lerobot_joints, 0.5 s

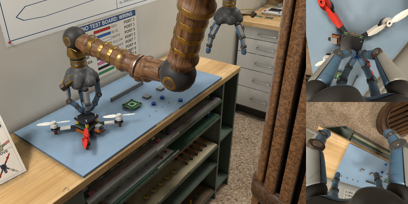R joints 71 46 -89 105 47 -101 -60, 602 -353 1061, 0 0 -100, 0 100 0, 195, tips 0 -110 179, 109 0 179, 0 109 179, -109 0 179. L joints -24 19 47 89 -13 -101 -125, 635 357 954, 1 -1 -100, 18 98 0, 16, tips 0 18 178, 17 0 179, 0 -17 178, -18 0 179. Torso joints 631. Base. Camera -449 736 1598, 73 -47 -49, -55 -83 -3
{"right_j1.pos": 70.6, "right_j2.pos": 45.7, "right_j3.pos": -89.3, "right_j4.pos": 104.8, "right_j5.pos": 46.7, "right_j6.pos": -100.7, "right_j7.pos": -60.4, "right_grip.pos": 100, "right_thumb_x.pos": 0.0, "right_thumb_y.pos": -109.6, "right_thumb_z.pos": 178.9, "right_index_x.pos": 109.4, "right_index_y.pos": 0.0, "right_index_z.pos": 179.0, "right_middle_x.pos": 0.0, "right_middle_y.pos": 109.4, "right_middle_z.pos": 179.0, "right_ring_x.pos": -109.4, "right_ring_y.pos": 0.0, "right_ring_z.pos": 179.0, "left_j1.pos": -24.0, "left_j2.pos": 18.8, "left_j3.pos": 46.9, "left_j4.pos": 89.0, "left_j5.pos": -13.4, "left_j6.pos": -101.3, "left_j7.pos": -124.7, "left_grip.pos": 8, "left_thumb_x.pos": 0.0, "left_thumb_y.pos": 18.1, "left_thumb_z.pos": 178.4, "left_index_x.pos": 17.1, "left_index_y.pos": 0.0, "left_index_z.pos": 179.1, "left_middle_x.pos": -0.4, "left_middle_y.pos": -17.3, "left_middle_z.pos": 178.2, "left_ring_x.pos": -18.0, "left_ring_y.pos": 0.3, "left_ring_z.pos": 178.8, "t1.pos": 631.1, "forward.pos": 0.0, "left.pos": 0.0, "turn_left.pos": 0.0}

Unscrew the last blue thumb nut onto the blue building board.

{"right_j1.pos": 70.6, "right_j2.pos": 45.6, "right_j3.pos": -89.3, "right_j4.pos": 104.8, "right_j5.pos": 46.7, "right_j6.pos": -100.7, "right_j7.pos": -60.4, "right_grip.pos": 100, "right_thumb_x.pos": 0.0, "right_thumb_y.pos": -109.6, "right_thumb_z.pos": 178.9, "right_index_x.pos": 109.4, "right_index_y.pos": 0.0, "right_index_z.pos": 179.0, "right_middle_x.pos": 0.0, "right_middle_y.pos": 109.4, "right_middle_z.pos": 179.0, "right_ring_x.pos": -109.4, "right_ring_y.pos": 0.0, "right_ring_z.pos": 179.0, "left_j1.pos": -31.2, "left_j2.pos": 22.7, "left_j3.pos": 58.4, "left_j4.pos": 88.6, "left_j5.pos": -19.3, "left_j6.pos": -100.4, "left_j7.pos": -70.7, "left_grip.pos": 0, "left_thumb_x.pos": 0.0, "left_thumb_y.pos": 10.8, "left_thumb_z.pos": 175.1, "left_index_x.pos": 4.5, "left_index_y.pos": 0.2, "left_index_z.pos": 172.6, "left_middle_x.pos": -0.2, "left_middle_y.pos": -6.9, "left_middle_z.pos": 172.8, "left_ring_x.pos": -6.0, "left_ring_y.pos": 0.3, "left_ring_z.pos": 172.4, "t1.pos": 631.0, "forward.pos": -0.1, "left.pos": 0.0, "turn_left.pos": 0.0}
